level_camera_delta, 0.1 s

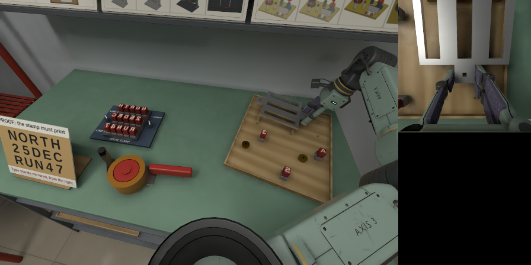R 406 490 495, -26 96 12, 43 0 90, 35. Base. Head 12 49. Camera 1335, 0 76 65, 100 0 0

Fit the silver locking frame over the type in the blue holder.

R498496491503500507492
